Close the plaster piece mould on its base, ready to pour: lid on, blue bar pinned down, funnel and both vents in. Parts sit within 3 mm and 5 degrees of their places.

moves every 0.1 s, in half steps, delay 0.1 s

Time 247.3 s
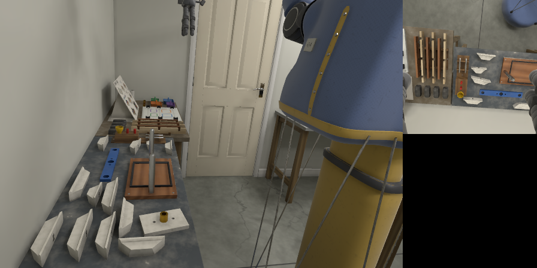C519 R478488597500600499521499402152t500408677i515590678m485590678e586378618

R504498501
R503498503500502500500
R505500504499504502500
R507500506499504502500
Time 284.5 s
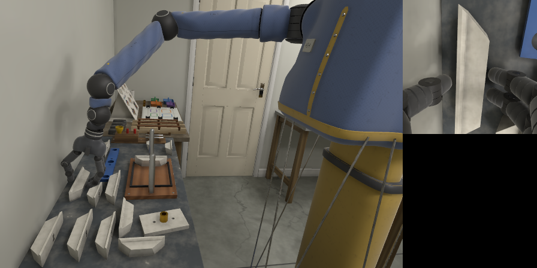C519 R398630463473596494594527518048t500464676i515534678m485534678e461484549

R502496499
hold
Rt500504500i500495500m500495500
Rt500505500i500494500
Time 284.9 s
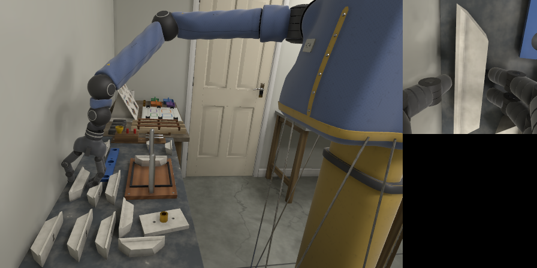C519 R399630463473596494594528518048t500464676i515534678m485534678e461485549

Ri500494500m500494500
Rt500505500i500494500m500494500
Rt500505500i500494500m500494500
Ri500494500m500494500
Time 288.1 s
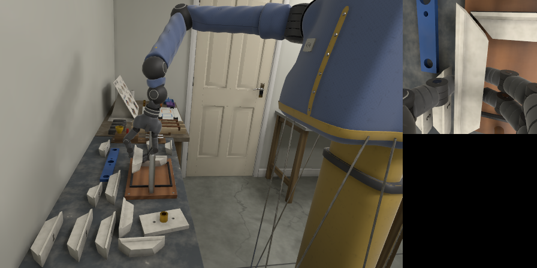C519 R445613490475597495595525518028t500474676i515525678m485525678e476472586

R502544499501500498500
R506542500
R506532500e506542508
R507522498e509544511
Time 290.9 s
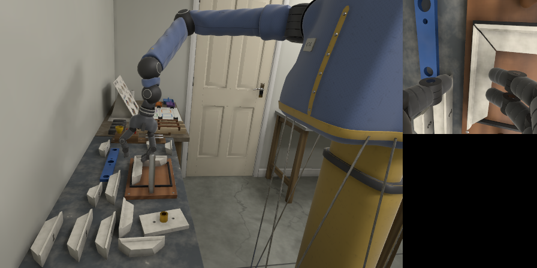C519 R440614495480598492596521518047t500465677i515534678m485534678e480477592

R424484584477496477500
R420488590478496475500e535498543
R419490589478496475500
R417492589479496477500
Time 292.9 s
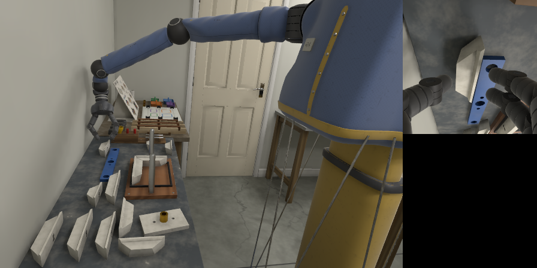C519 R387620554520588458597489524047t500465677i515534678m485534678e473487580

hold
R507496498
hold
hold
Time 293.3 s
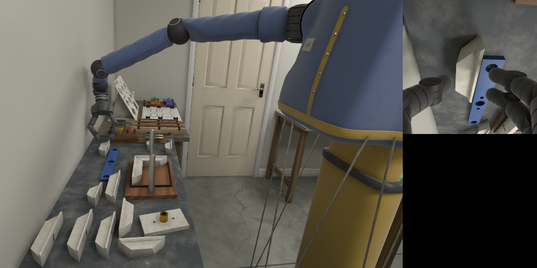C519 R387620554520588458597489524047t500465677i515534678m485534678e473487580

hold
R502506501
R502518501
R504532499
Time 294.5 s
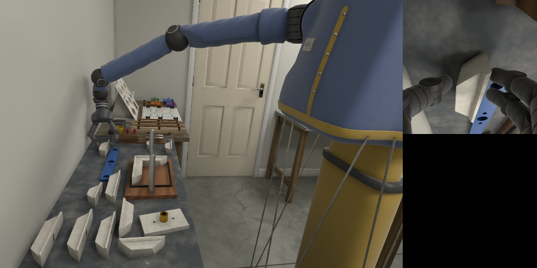C519 R387630554520588458597489524047t500465677i515534678m485534678e472495576

Rt500504500i500496500m500495500
R504496499t500505500i500495500
Rt500505500i500495500m500495500
Rt500505500i500495500m500495500
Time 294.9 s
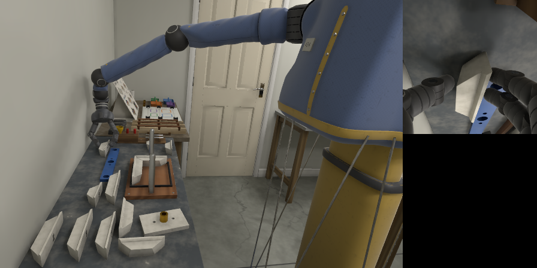C519 R387631554520588458597489524039t500468677i515531678m485530678e472495576

Rt500505500i500495500m500495500
Rt500505500i500495500m500495500
Rt500501500i500495500m500499500
Rt500505498i500496499m500495498
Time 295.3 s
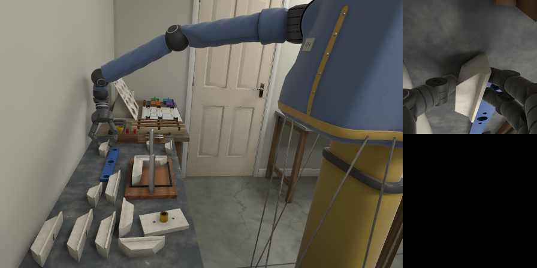C519 R387630554520588458597489524031t500472677i515526678m485526679e472495576

Rt500516494i500489496m500488496
Rt500526489i500482493m500481493
R504494499t500527489i500481493m500479493
R504484499i500480493
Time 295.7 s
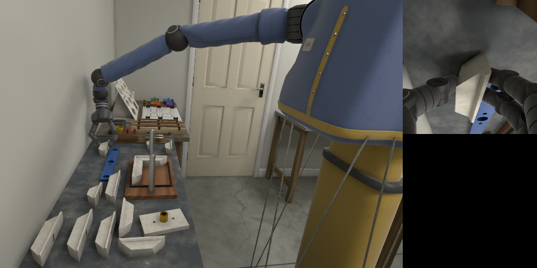C519 R387631554520588458597489524028t500475676i515525678m485525678e472495576

R507474498m500479492
R515462490
R527456479500504500500
R538458467500516500500
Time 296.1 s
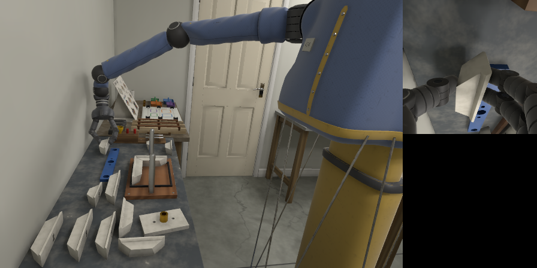C519 R388625553520589458597489523028t500475676i515525678m485525678e473492579

R549464460500530500500
R559468452498540499500
R561468447498546499500
R567470440498550499500
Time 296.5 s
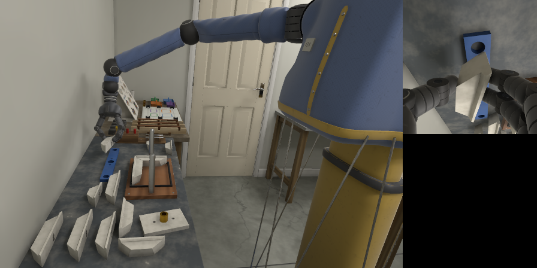C519 R398618544509589455599490500028t500475676i515525678m485525678e486486600

R577470428498556499500e581512588
R587472421498562499500e581510579
R591472416498564499500e573510564
R591474416496564499500e559514548
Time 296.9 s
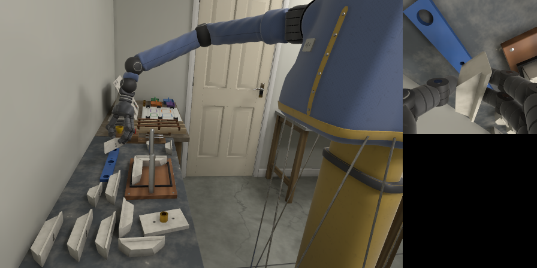C519 R413613530490589456591490460028t500475676i515525678m485525678e504487620

R589478413496562499500e539512530
R591482414496560499500e521512514
R589482415498556499500
R589484415498554499500
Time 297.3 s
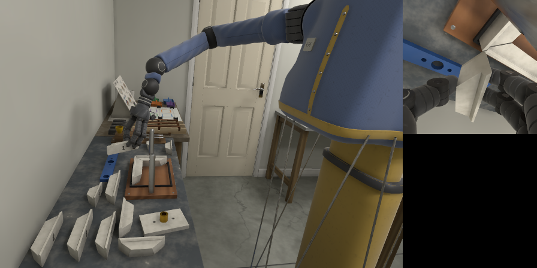C519 R433608510470589465560489421028t500475676i515525678m485525678e512490626

R589484415498550499500
R589488415498546499500e452520455
R584490418500538500500
R581494421500526500500
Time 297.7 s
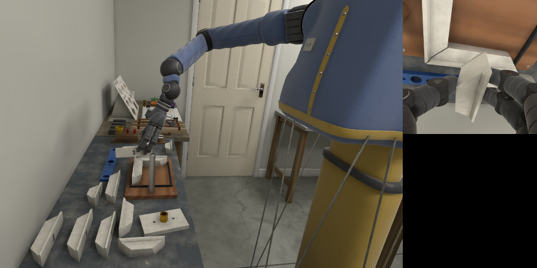C519 R449606495461588475533488406028t500475676i515525678m485525678e506494621

R583500422500512500500
R579506427500504500500e448522435
R568514436e455524439
R551520452
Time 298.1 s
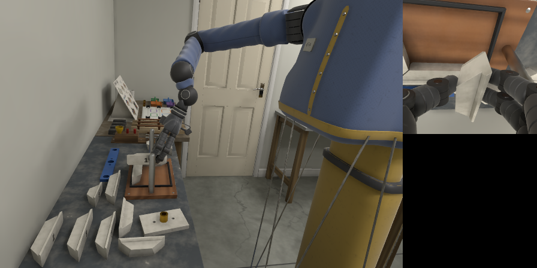C519 R465607480458588478525488404028t500475676i515525678m485525678e493499606

R531522471
R514516487
R507508496
hold
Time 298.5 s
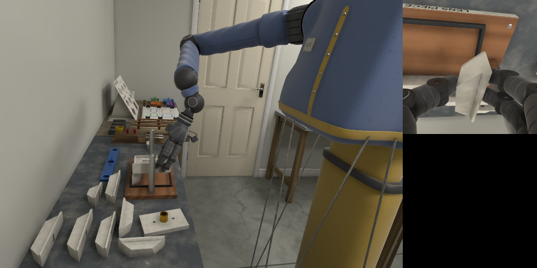C519 R470612474459589478525488404028t500475676i515525678m485525678e488504599

hold
hold
hold
hold
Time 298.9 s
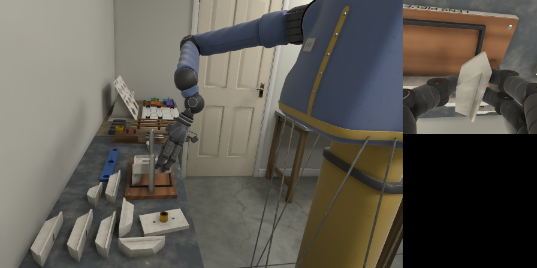C519 R470612474459589478525488404028t500475676i515525678m485525678e488504599

R501496498
hold
hold
R502496499
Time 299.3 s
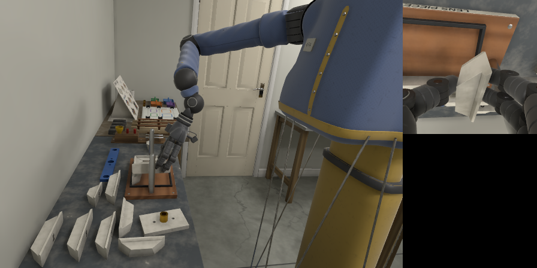C519 R470612474459589478525488404028t500475676i515525678m485525678e488504599

hold
hold
R504504495498500501500
R505516495497500503500
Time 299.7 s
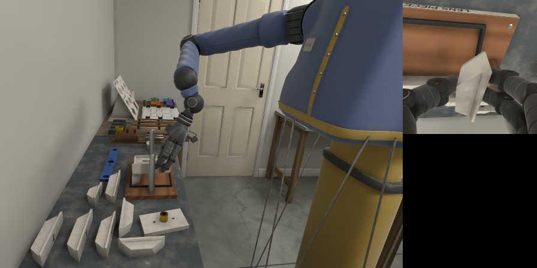C519 R470612474459589478525488404028t500475676i515525678m485525678e488504599

R505532497497500503500
R504544499
R504544501
R502536501e515516513
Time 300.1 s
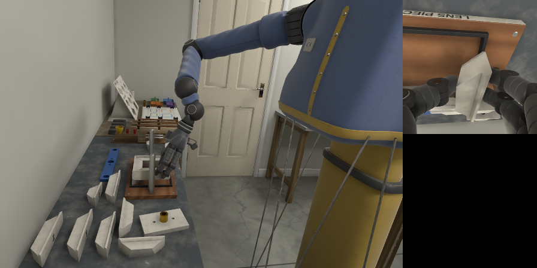C519 R470622474458588477525487404028t500475676i515525678m485525678e492511601

R502526501
R502516499
R503506497
hold
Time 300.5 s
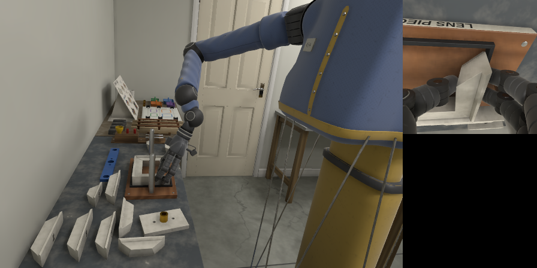C519 R470626474458588477525487404028t500475676i515525678m485525678e493513601

hold
Rt500515495i500488496m500487496
R502498499t500503499i500498499m500498499
Rt500499500i500501500m500501500
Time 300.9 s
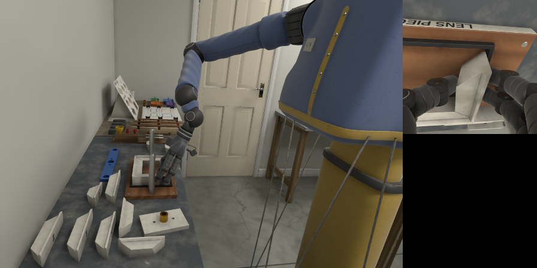C519 R470626474458588477525487404028t500474676i515525678m485525678e493513601

Rt500498500i500502500m500502500
Rt500497500i500503500m500503500
Rt500494500i500506500m500506500
Rt500492500i500507500m500507500
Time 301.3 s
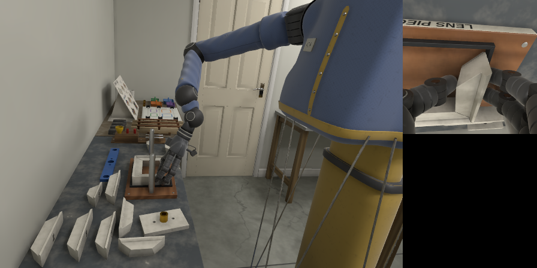C519 R470626474458588477525487404035t500471676i515528678m485528678e493513601

Rt500494500m500505500
hold
hold
R502494499
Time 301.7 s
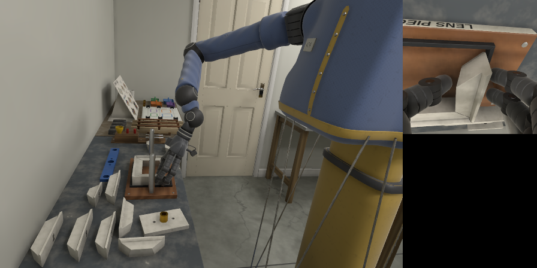C519 R470626474458587477525487404048t500464676i515534678m485534678e493513601

R502484499
R502470499
R500452500
R496440507501496498500
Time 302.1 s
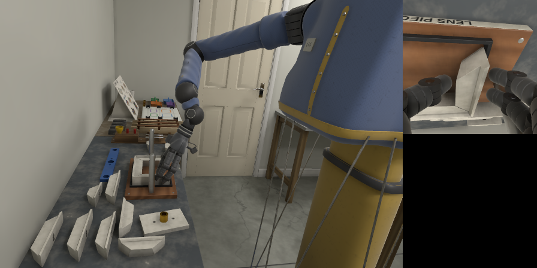C519 R470622474458587476525486404048t500464676i515534678m485534678e493512602

R485438525502484494500e519442543
R470444546503472490500e540432565
R452452567505460489500e555430578
R436464578508448486500
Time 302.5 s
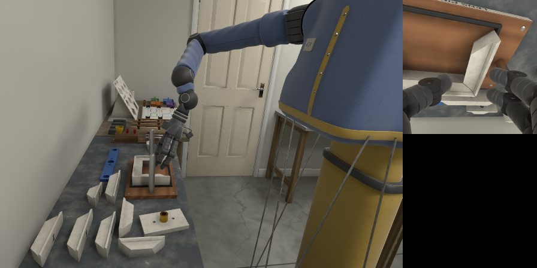C519 R466611481465589472538486409048t500464676i515535678m485534678e496501609

R422476576511440484500
R417486559513436483500
R419498537515436485500
R421506513516436486500e432476433
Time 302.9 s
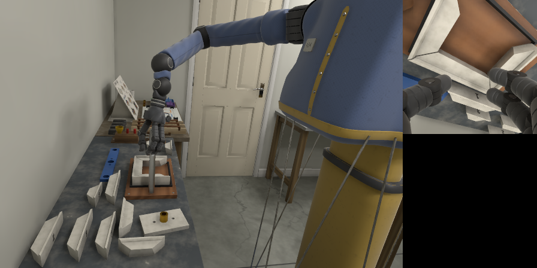C519 R450607496488594469572487432048t500464676i515535678m485534678e502491617

R429514486518436488500
R436516461521436493500
R447520439520440495500e407508367
R457520425520444497500e410506356
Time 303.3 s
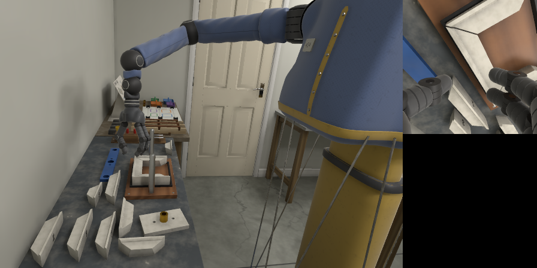C519 R434611491509598481596486475048t500464676i515535678m485534678e481487593

R464524413519448499500
R471524404518450503500
R480522411516458502500
R488520424512466503500
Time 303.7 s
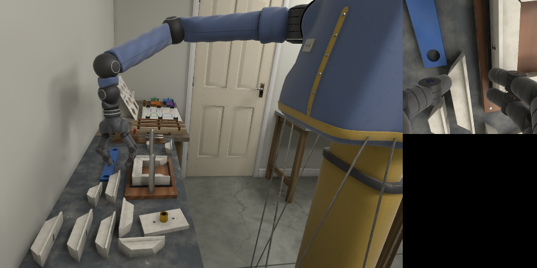C519 R428616475514599495599486506048t500464676i515535678m485534678e468487569

R496518449507478504500
R500512471503490503500
R502506486
hold
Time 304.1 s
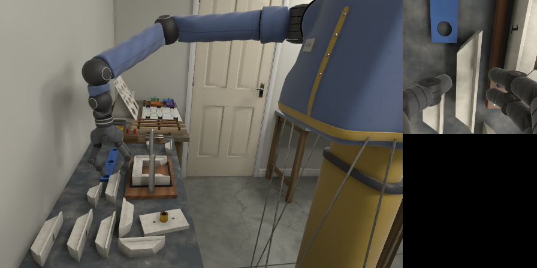C519 R427620466513599501597487519048t500464676i515535678m485534678e462489552

hold
hold
R503506497
R505518497
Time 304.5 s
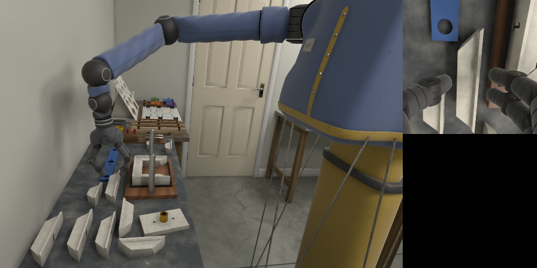C519 R427620465513599501597487519048t500464676i515535678m485534678e462489551

R505530497
R504536499
R502532499
R502524499
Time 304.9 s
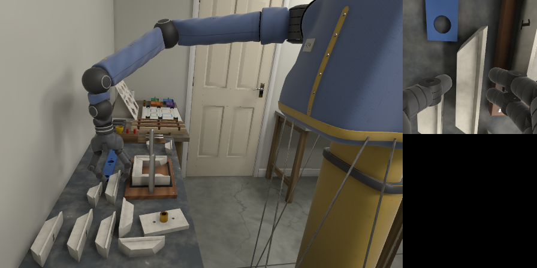C519 R427627465513599501597487518048t500464676i515535678m485534678e462493550

hold
hold
R502496499
hold
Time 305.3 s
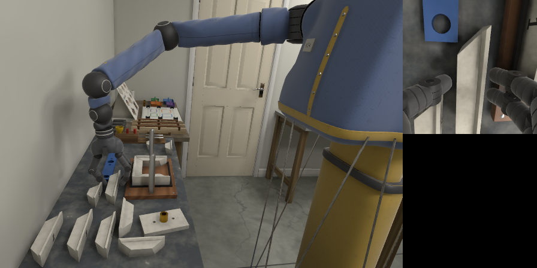C519 R427629465513599501597487518048t500464676i515535678m485534678e462495549

Rt500503500i500496500m500496500
Rt500504500i500495500m500495500
Rm500495500
Rt500504500i500495500m500495500
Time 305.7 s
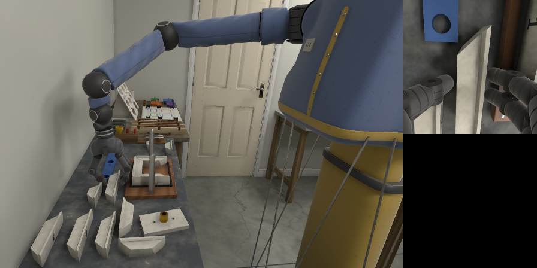C519 R427629465513599501597487518041t500467676i515531678m485531678e462495549

Rt500504500i500495500m500495500
Ri500495500m500495500
Rt500504501i500495500m500499500
Rt500499501i500500501m500499500
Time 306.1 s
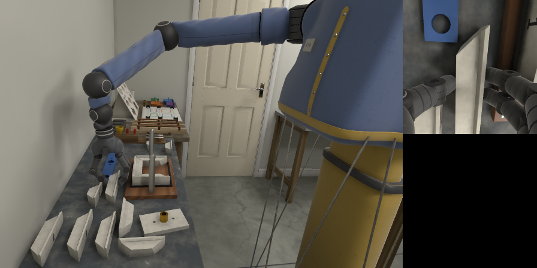C519 R427629465513599501597487518033t500471676i515526678m485526678e462495549

Rt500509497i500494498m500492497
Rt500519493i500486495m500484495
R502496499t500526489i500479492m500479492
R502484499i500481493
